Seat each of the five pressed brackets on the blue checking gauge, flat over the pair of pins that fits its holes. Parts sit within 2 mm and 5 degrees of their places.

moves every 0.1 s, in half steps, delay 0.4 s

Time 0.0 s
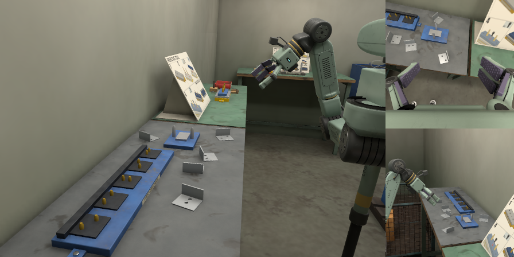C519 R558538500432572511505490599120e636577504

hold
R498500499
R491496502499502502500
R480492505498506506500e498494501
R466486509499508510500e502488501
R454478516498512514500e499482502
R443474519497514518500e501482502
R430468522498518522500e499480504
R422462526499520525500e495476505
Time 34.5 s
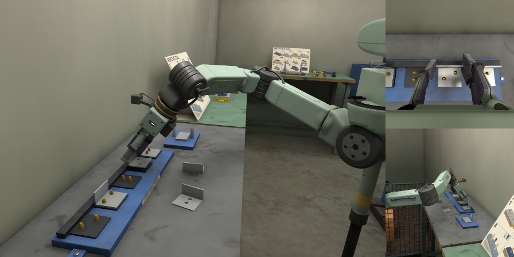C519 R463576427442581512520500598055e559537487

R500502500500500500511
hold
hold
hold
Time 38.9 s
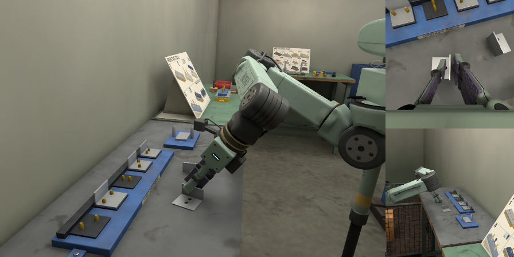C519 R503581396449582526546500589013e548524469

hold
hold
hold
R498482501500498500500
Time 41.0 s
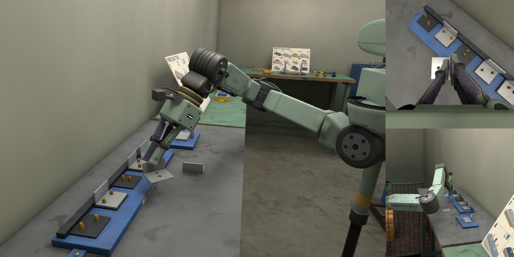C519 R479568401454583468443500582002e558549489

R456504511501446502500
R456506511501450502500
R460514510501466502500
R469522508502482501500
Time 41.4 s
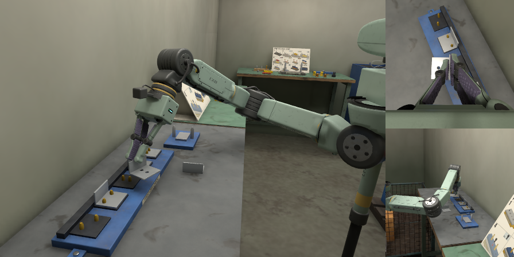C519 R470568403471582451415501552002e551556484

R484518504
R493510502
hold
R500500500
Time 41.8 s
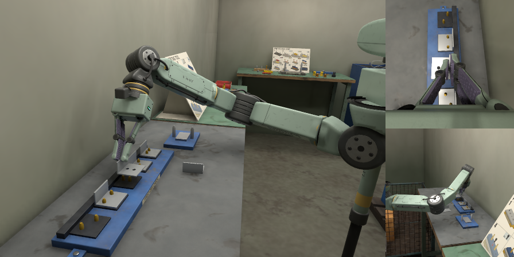C519 R460569406489582444402500521002e542557475

hold
hold
hold
R501502498498500499500
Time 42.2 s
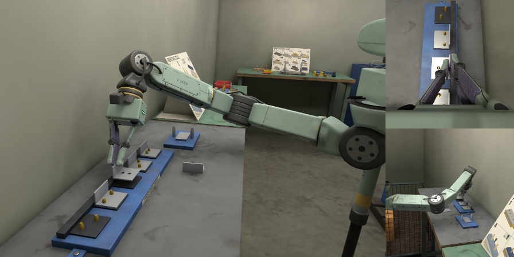C519 R458572406490583444402500518002e541557473

R502506499
R502510499
R500510500
R500512500
R500512500
R500512500
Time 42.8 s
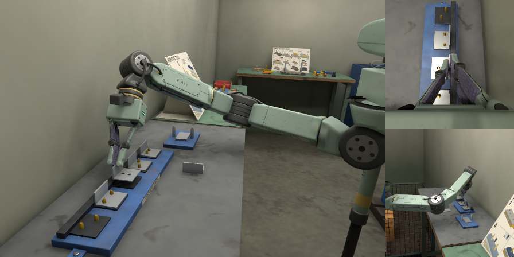C519 R458573406490582444402500518002e541558473

R500510500
hold
R500502500500500500510
R500502500500500500509
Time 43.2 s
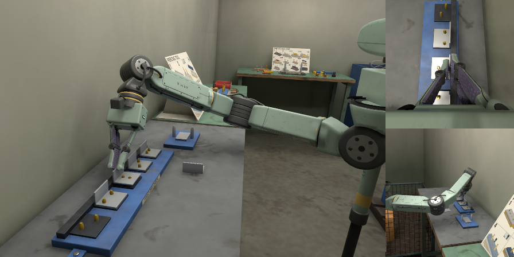C519 R458575406490582444402500518002e541560474

hold
R500500500
hold
hold
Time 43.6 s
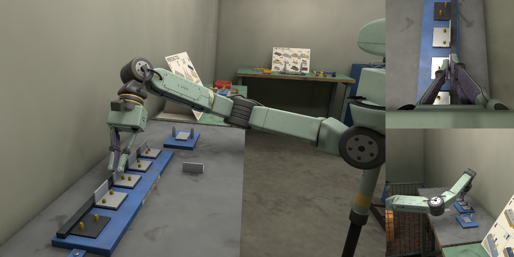C519 R458576406490582444402500518002e541560474

R500484500
R506466502500500500540
R526454511
R549456524500500500540
R568470538499498502540
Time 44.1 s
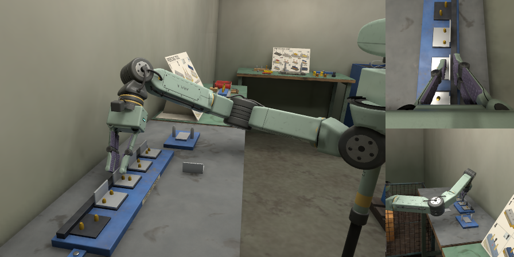C519 R458577406490582444402500518015e541561474

R584484542498496499540
R591494546498496499537
R595498547498496499500
R593502546498494499500
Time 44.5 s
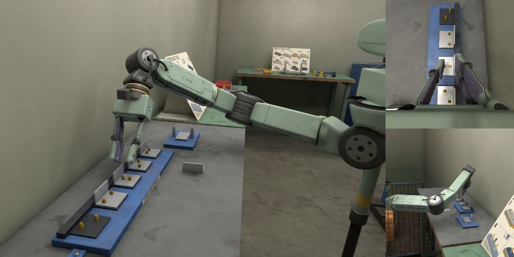C519 R464569408489582444402500518027e544557477

R593504546
R584512542499496498500
R571518534497496497500
R549526524
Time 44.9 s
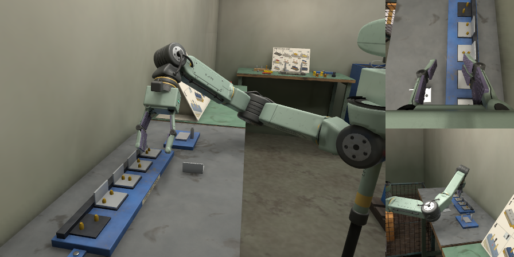C519 R482566417489581443401499516062e557561490

R527530514
R513524506501498498500
R504512501
R500504500
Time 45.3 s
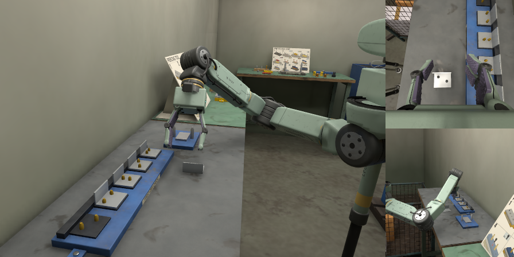C519 R498568425490581442401499515072e572568498

hold
hold
hold
R502514499
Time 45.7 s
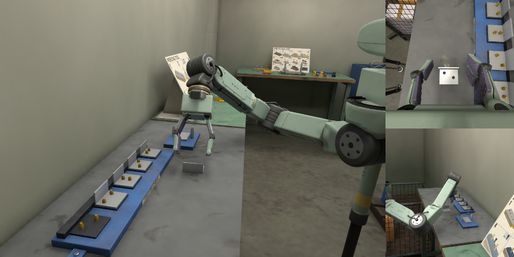C519 R503573428492580441401500513072e575572500

R504528499500500500496
R504536499
R502538499
R500530500
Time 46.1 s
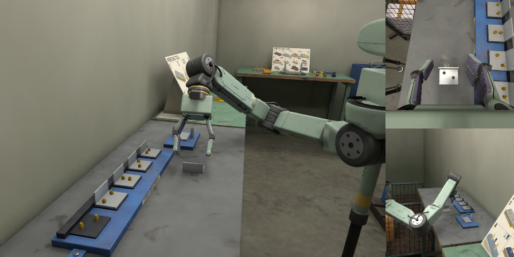C519 R503573428492580441401500513072e575572500

R500520500
R500510500
hold
R500500500
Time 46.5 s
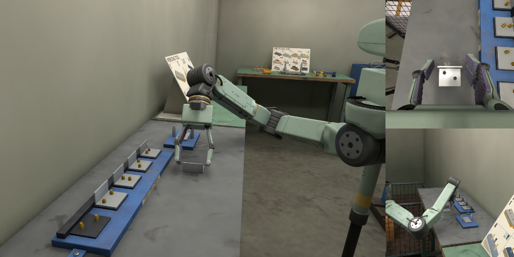C519 R504581427492580441401500513068e577577500

R500500500500500500477
hold
hold
hold
hold
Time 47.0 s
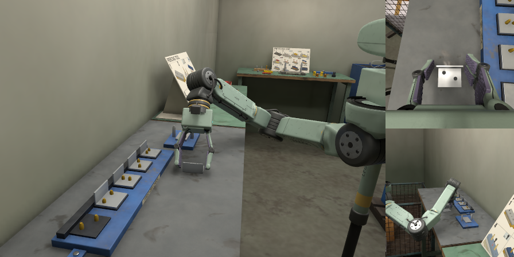C519 R504583427492580441401500513068e578578500

hold
hold
hold
hold
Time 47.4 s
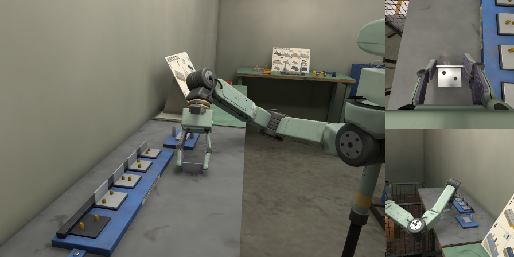C519 R504583427492580441401500513056e578578500

hold
R500482500
R497464495500502500500
R486448482502514501500
R472444465500526500500
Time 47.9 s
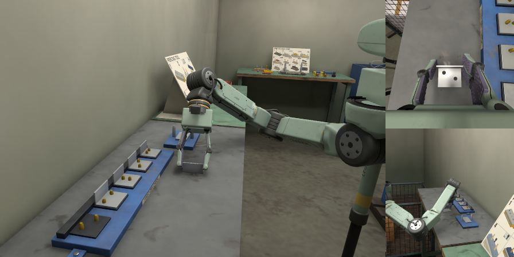C519 R504583427492580441401500513055e578578500

R458454449500540500500e473458493
R449472438499550502500e468460487
R442486430499554502500
R442494430498554501500
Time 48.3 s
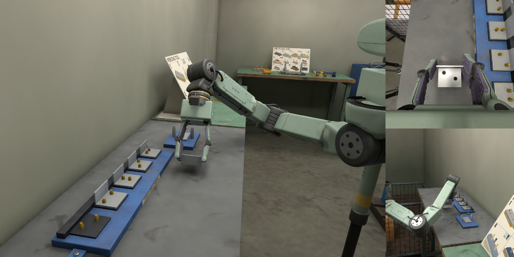C519 R502575425488581442402500520055e576574500

R440498432498554501500
R442500430499554502500
R442500430499556502500
R441498430499556502500
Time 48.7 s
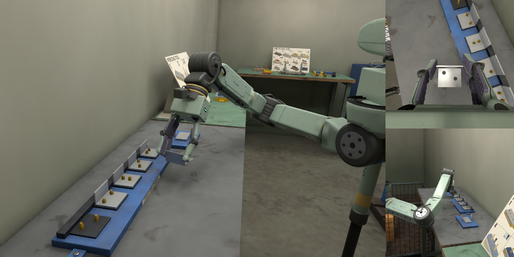C519 R491569412470581450415500552055e569564497

R440498432499556502500
R442500430500556500500
R444500431500554500500
R442498430501554502500e430458392
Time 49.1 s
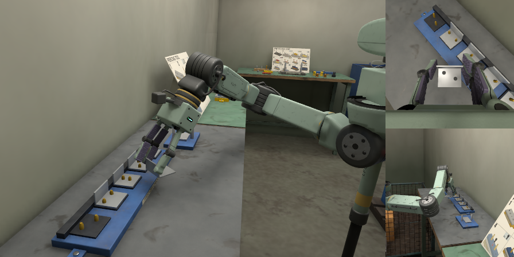C519 R479569397452581465441500581055e558552490

R442498432501556502500
R444500433499554502500
R447504436499546502500
R452510441501538502500
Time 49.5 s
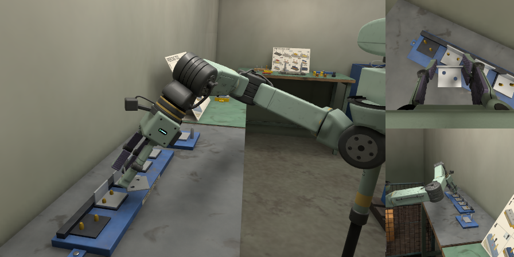C519 R466569383443581486477501597055e544539473

R463516454502524501500
R477522471
R489520489
R497512497
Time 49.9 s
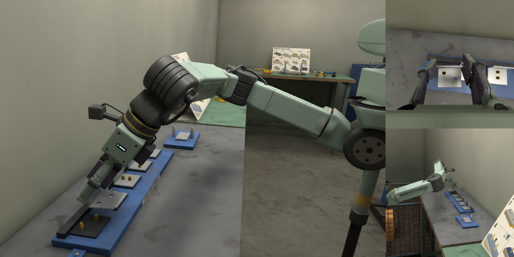C519 R455570369441581507512501599055e532533448

hold
hold
hold
R499502502
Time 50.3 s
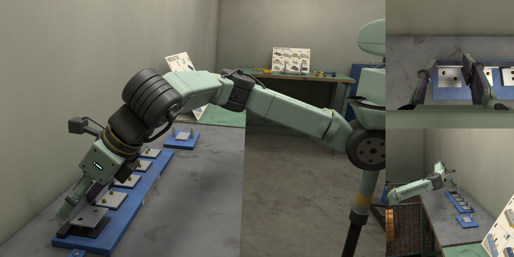C519 R451573363442581511519500598055e528534436

R499506502
R501508502
R502510501
R500512500
R500512500
R500512500
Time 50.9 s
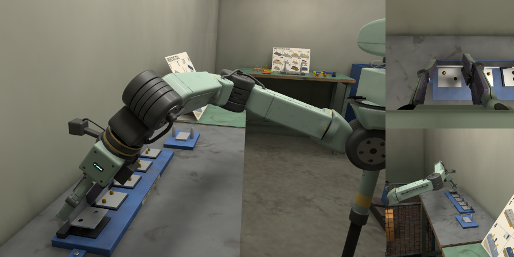C519 R451574364442580511519500598055e528535436

R500510500
R500508500
hold
R500502500500500500511
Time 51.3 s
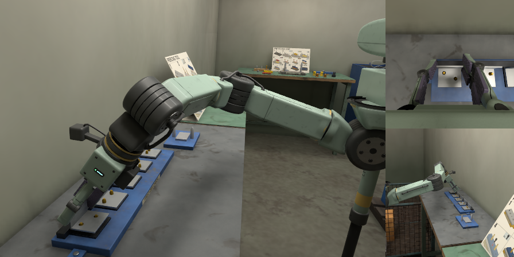C519 R451576364442580511519500598055e528536437

hold
hold
hold
hold
